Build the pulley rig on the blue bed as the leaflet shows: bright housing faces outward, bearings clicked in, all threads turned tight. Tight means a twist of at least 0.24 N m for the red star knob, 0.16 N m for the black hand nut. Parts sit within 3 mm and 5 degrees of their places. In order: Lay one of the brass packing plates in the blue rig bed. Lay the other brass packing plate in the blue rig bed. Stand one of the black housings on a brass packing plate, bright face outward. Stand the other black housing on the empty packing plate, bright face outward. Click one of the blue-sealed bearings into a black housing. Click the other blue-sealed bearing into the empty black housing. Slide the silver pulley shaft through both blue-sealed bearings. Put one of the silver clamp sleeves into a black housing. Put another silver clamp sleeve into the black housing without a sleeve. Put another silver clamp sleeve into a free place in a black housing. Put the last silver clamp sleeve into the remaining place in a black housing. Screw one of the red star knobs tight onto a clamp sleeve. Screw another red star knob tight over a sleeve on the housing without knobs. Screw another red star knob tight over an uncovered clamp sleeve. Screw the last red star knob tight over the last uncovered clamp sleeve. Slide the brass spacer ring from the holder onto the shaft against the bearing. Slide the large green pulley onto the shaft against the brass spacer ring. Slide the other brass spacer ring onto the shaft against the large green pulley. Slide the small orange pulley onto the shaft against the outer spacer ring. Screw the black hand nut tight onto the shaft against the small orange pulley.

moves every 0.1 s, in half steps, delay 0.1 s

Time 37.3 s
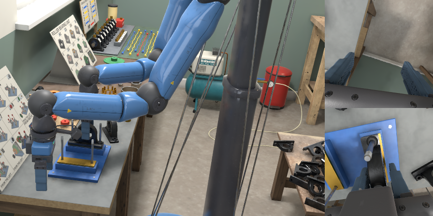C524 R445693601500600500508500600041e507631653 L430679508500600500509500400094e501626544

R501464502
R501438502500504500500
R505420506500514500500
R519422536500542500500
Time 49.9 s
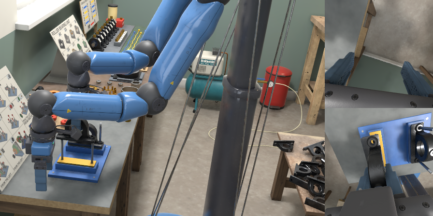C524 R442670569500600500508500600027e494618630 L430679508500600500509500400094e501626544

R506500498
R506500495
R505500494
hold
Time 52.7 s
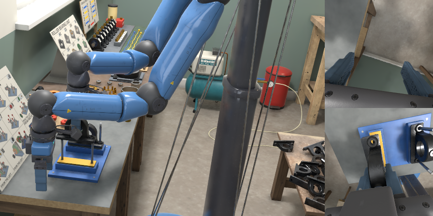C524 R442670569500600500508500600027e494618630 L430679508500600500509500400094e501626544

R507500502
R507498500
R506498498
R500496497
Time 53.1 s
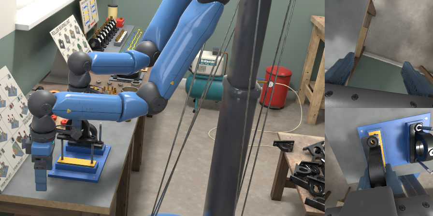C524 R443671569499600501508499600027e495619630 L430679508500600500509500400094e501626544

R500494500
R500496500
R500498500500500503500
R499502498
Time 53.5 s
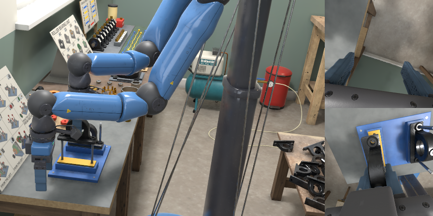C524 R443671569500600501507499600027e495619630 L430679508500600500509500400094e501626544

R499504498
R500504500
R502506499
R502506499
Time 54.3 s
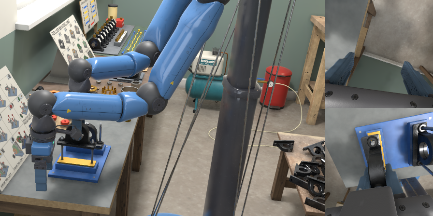C524 R443676569499600501508499600027e495619630 L430679508500600500509500400094e501626544

R500506500
R500506500
R500506500
R500506500
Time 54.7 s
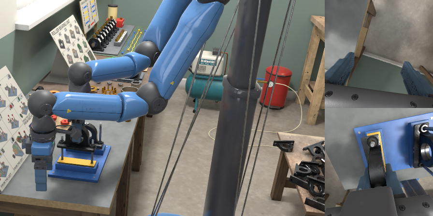C524 R443679569498600502508498600027e495619630 L430679508500600500509500400094e501626544

R500506500
R501506502
R501506502500502500500
R500506500
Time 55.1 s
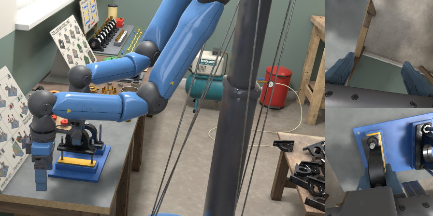C524 R443682569498600502508498600027e495619630 L430679508500600500509500400094e501626544

R502506499
R501506502
R501506502
R500506500
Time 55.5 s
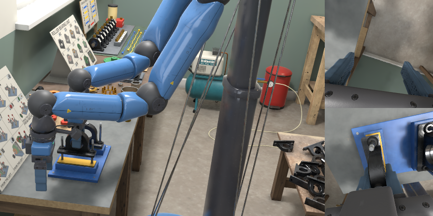C524 R443684569499600502508498600027e495618630 L430679508500600500509500400094e501626544

R500506500
R500506500
R500506500
R501506502
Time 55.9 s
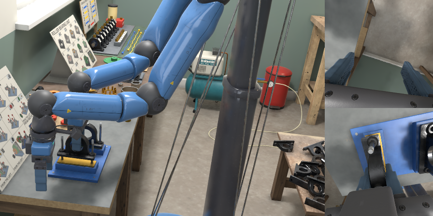C524 R442687569499600502508498600027e494618629 L430679508500600500509500400094e501626544

R501506502
R500506500
R500502500
hold
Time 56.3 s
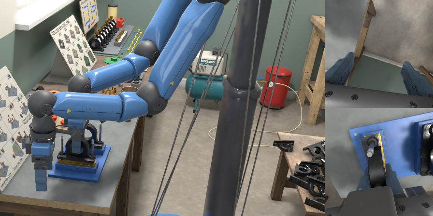C524 R442690569499600502508498600027e494618629 L430679508500600500509500400094e501626544

hold
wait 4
R503494500498498501500
hold
R502494499500500500500
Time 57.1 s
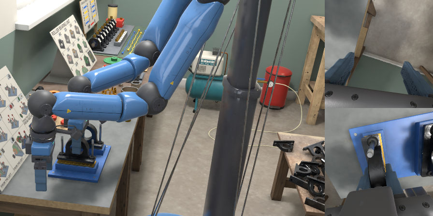C524 R443690569498600501508499600027e494618629 L430679508500600500509500400094e501626544

R500494500
hold
hold
hold
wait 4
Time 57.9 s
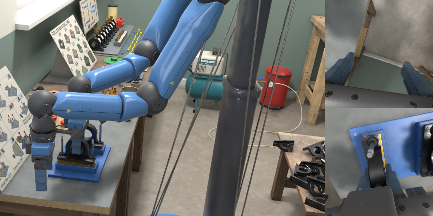C524 R442690569499600502508499600027e494618629 L430679508500600500509500400094e501626544

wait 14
R500494500500500503500
hold
hold
hold
hold
hold
R502494499500500500500
hold
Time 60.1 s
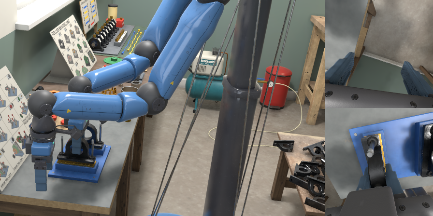C524 R442690569498600501508499600027e494618629 L430679508500600500509500400094e501626544

hold
R501494502
hold
hold
hold
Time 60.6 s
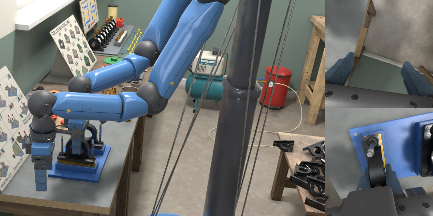C524 R443690569498600502508499600027e494618629 L430679508500600500509500400094e501626544

R502498499
R502504499
R500506500
R501510502500500500514
hold
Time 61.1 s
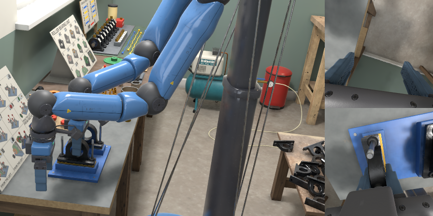C524 R443692569498600502508499600027e494618629 L430679508500600500509500400094e501626544

hold
hold
hold
hold
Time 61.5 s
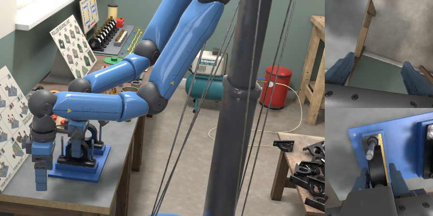C524 R443692569498600501508499600041e494617629 L430679508500600500509500400094e501626544

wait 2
R501500502
R500500503
hold
R500500500
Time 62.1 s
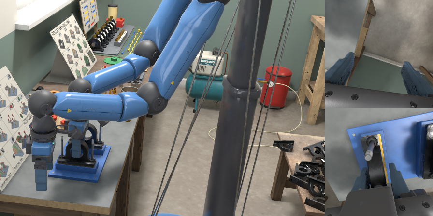C524 R443693570498600502508499600041e494618629 L430679508500600500509500400094e501626544

hold
hold
R502500499498500497500
R502502499496500495460
hold
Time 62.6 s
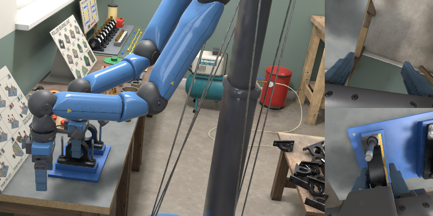C524 R443693569500600500508500600041e494618629 L430679508500600500509500400094e501626544

hold
hold
hold
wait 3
R500492500
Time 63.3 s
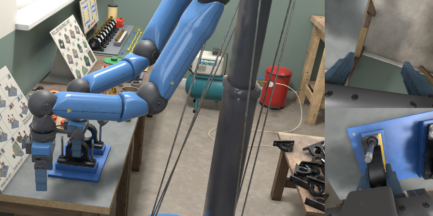C524 R443693569500600500508500600027e493617629 L430679508500600500509500400094e501626544

R500482500
R499460498
R500440500
R500430500
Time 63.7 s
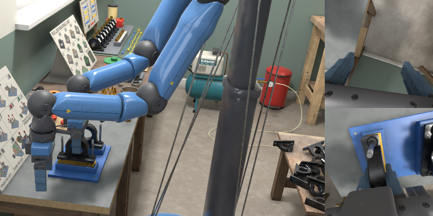C524 R443688570500600500508500600027e494618630 L430680508500600500509500400094e501626544

R502422499
R502422499
R500428500
R500442500
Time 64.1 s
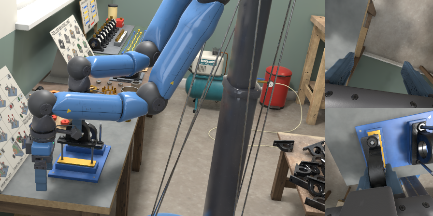C524 R443673570500600500508500600027e495619631 L430679508500600500509500400094e501626544

R499458498500498500500
R500474500500488500500
R500484500498474501500
R500488500498452501500
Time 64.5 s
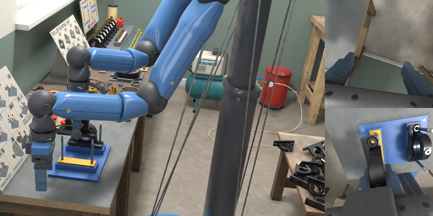C524 R443666570500600500501500600027e494618630 L430679508500600500509500400094e501626544

R502486499500436500500
R502484499500428500500
R500484500500424500500
R500484500500422500500
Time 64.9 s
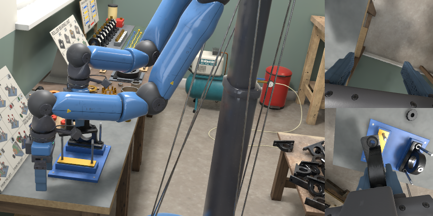C524 R442664569500600500453500588027e494618630 L430679508500600500509500400094e501626544

R500484500498422501500
R500484500498422501500
R497484500500422500500
R496486498500422500500
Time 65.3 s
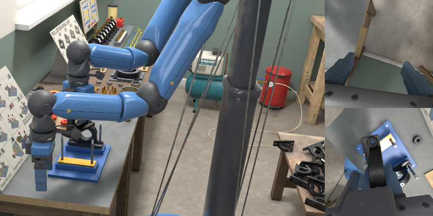C524 R442662569500600500411500546027e493618629 L430679508500600500509500400094e501626544

R496490498500422500500
R498496497498422501500
R499502498498422501500
R501506502500422500500
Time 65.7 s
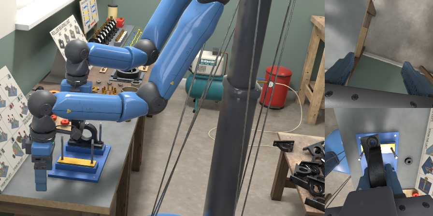C524 R441661568500600500401500487027e493617629 L430680508500600500509500400094e501626544

R501504502500422500500
R500504500498422501500
R502504499498422501500
R503504500500422500500
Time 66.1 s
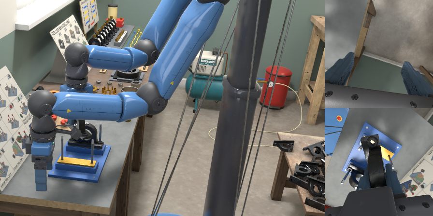C524 R441664569500600500426500433027e493617629 L430679508500600500509500400094e501626544

R502504499500422500500
R500504500500424500500
R501504502500432500500
R501504502500454500500
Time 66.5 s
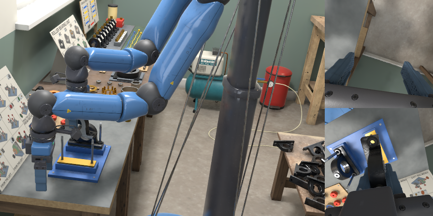C524 R441666568500600500475500403027e493617629 L430679508500600500509500400094e501626544

R503506500500476500500
R502502499
R501498502500498500500
hold
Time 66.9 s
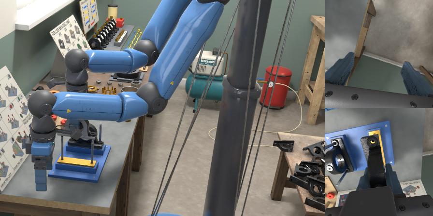C524 R441668568500600500492500400027e493617629 L430679508500600500509500400094e501626544

hold
R502492499
hold
R502496499
R502500499
R502504499
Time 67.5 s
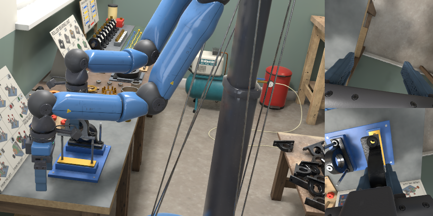C524 R441669568500600500492500400027e493617629 L430679508500600500509500400094e501626544

R503504500
R501506502
R501506502
R501504502
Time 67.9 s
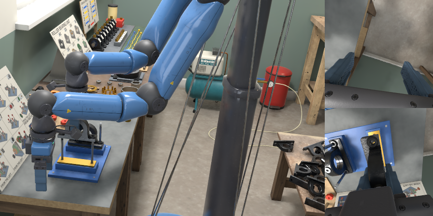C524 R441671568500600500492500400027e493617629 L430679508500600500509500400094e501626544

R502504499
R502502499
hold
hold
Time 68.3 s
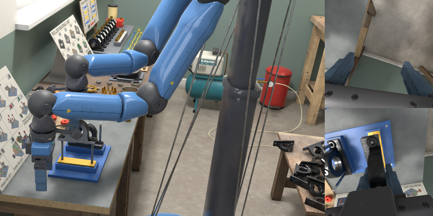C524 R441673568500600500492500400027e493617629 L430679508500600500509500400094e501626544

R501494502
hold
R501500502
R500514500
R503532500
R502550499
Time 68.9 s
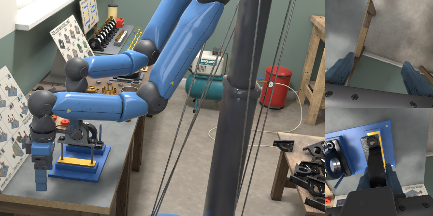C524 R441676568500600500492500400027e493617629 L430679508500600500509500400094e501626544

R502560499
R501558502
R501544502
R503524500
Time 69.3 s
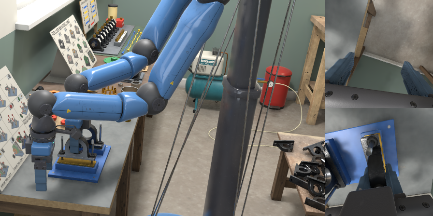C524 R441690568500600500492500400027e492617628 L430679508500600500509500400094e501626544

R502510499500500500514
hold
hold
hold
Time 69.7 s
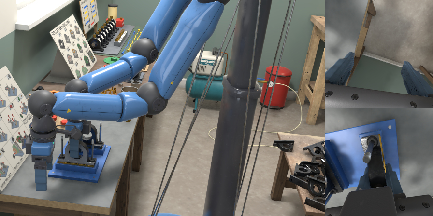C524 R441693568500600500492500400027e492616627 L430679508500600500509500400094e501626544

hold
hold
R501502502
hold
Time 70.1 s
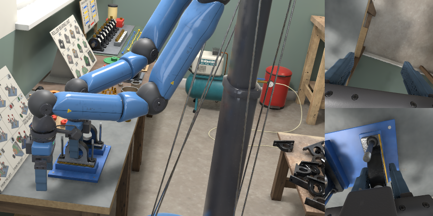C524 R441693568500600500492500400041e492616627 L430679508500600500509500400094e501626544

hold
R501484502
R501466502
R498444501500502500500
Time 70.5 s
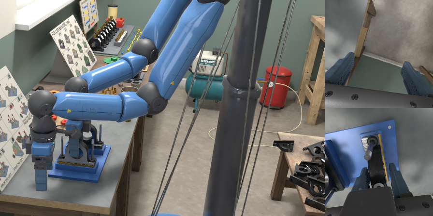C524 R441690568500600500492500400041e492616628 L430679508500600500509500400094e501626544

R496426508500510500500
R475426538500542500500
R453440571500576500500
R441470595500594500500
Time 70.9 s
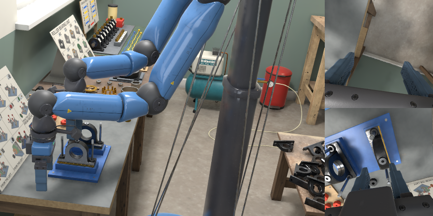C524 R438676574500600500470499405041e493618631 L430679508500600500509500400094e501626544

R435498607500598500500
R435514612502598499500
R438518612502598499504
R441520612500598500500
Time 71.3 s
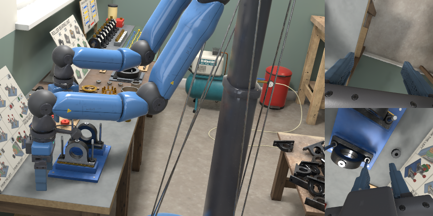C524 R423675597500600500413500451041e490622642 L430679508500600500509500400094e501626544

R445522614500598500500
R450524615502598499500
R453526616502598499500
R456528616503598500500
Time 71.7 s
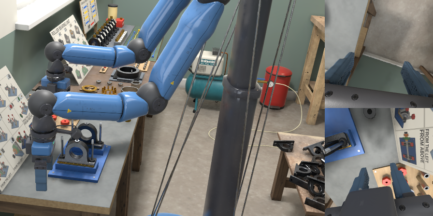C524 R412680623501600499403501524045e486623652 L430679508500600500509500400094e501626544

R459528617501598502500
R463528619500598500500
R467530618502596499500
R472532614503594500500
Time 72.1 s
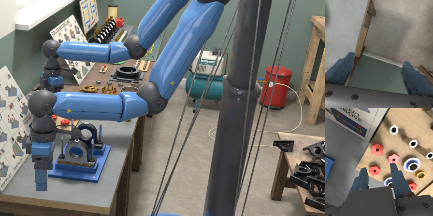C524 R403687649501600499446501584045e482622662 L430679508500600500509500400094e501626544

R475532605501588502500
R484530576500568500500
R491526546500544500500
R496516522501522502500
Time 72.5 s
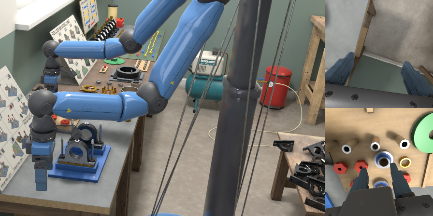C524 R398694669501600499502501600045e477619670 L430679508500600500509500400094e501626544

hold
hold
hold
hold
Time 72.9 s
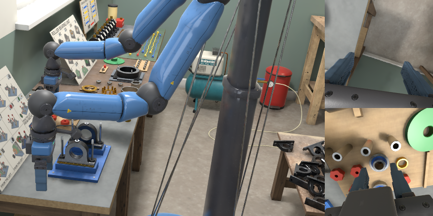C524 R398696671500600500508500600045e476619671 L430679508500600500509500400094e501626544

hold
R503508500502500499500
R503518500
R502528499
R502536499
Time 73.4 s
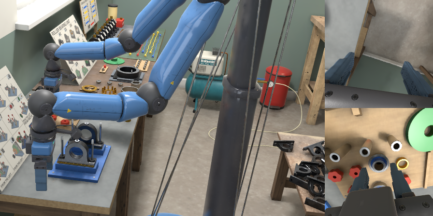C524 R398698671501600500508500600045e476619671 L430679508500600500509500400094e501626544

R501530502
R501516502
hold
hold
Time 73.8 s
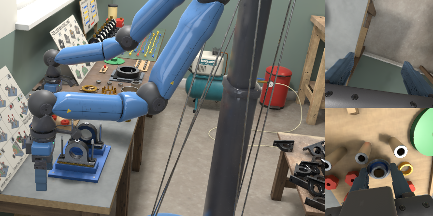C524 R399704671501600500508500600045e473617671 L430679508500600500509500400094e501626544

R500500500500500500460
R500500500500500500460
R500498500500500500460
R500498500500500500460
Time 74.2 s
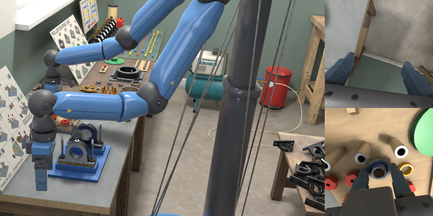C524 R399704671500600500508500600043e473617671 L430679508500600500509500400094e501626544

R500500500500500500471
hold
hold
hold
R500484497496504501500
